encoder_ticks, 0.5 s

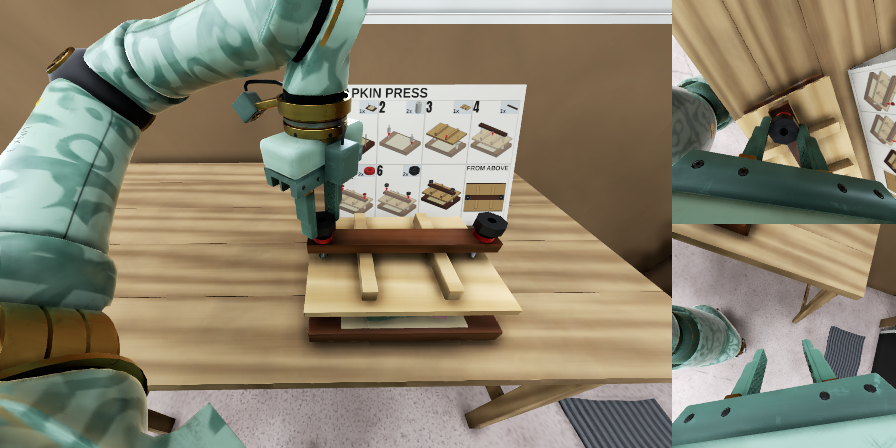R joints 144 101 -83 141 156 -118 20, 363 -341 148, 34 25 -91, 87 -45 20, 50. L joints 135 51 -83 125 165 -128 -150, 417 197 158, 0 0 -100, 100 -7 0, 37. Torso joints 140. Base. Head 34 41. Camera 235 47 356, 62 43 -66, 57 -82 0
3689,3199,1106,3647,3818,708,2281,50,3584,2627,1105,3471,3922,597,336,37,140,0,0,2048,2440,2517

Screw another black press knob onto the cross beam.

3688,3198,1106,3647,3818,708,2280,50,3584,2628,1104,3470,3924,598,334,49,140,0,0,2048,2438,2518
